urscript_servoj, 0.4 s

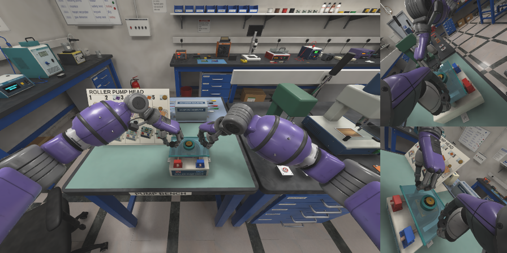R joints 68 38 -58 109 47 -72 28, 497 -67 127, -2 0 -100, 85 53 -1, 17, tips 15 31 124, 24 62 125, 7 64 125, -10 40 60. L joints 75 36 -58 87 89 -73 -46, 497 79 128, 0 0 -100, -7 100 0, 17, tips 15 -30 124, 25 -62 125, 6 -62 125, -10 -40 62. Torso joints 495. Base. Head 0 41. Camera 134 1 546, 75 0 -66, 0 -100 0
servoj([1.1929, 0.6589, -1.0124, 1.9008, 0.8165, -1.2514, 0.4929]) # right
rq_move(210) # right
set_thumb([0.015, 0.031, 0.124]) # right
set_index([0.024, 0.062, 0.125]) # right
set_middle([0.007, 0.064, 0.125]) # right
set_ring([-0.010, 0.040, 0.060]) # right
servoj([1.3133, 0.6226, -1.0156, 1.5177, 1.5610, -1.2742, -0.8018]) # left
rq_move(210) # left
set_thumb([0.015, -0.030, 0.124]) # left
set_index([0.025, -0.062, 0.125]) # left
set_middle([0.006, -0.062, 0.125]) # left
set_ring([-0.010, -0.040, 0.062]) # left
set_torso([0.495])
set_base([0.000, 0.000, 0.0000])
set_head([0.0013, 0.7217])

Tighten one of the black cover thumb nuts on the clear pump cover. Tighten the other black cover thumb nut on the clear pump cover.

servoj([1.1492, 0.4273, -1.0117, 1.9151, 0.3404, -1.8070, 1.2652]) # right
rq_move(244) # right
set_index([0.024, 0.061, 0.125]) # right
servoj([1.4735, 0.3542, -1.0875, 1.0364, 1.7209, -1.7464, -1.6714]) # left
rq_move(244) # left
set_thumb([0.016, -0.030, 0.124]) # left
set_index([0.024, -0.062, 0.125]) # left
set_ring([-0.010, -0.040, 0.061]) # left
set_base([0.000, 0.000, 0.0002])
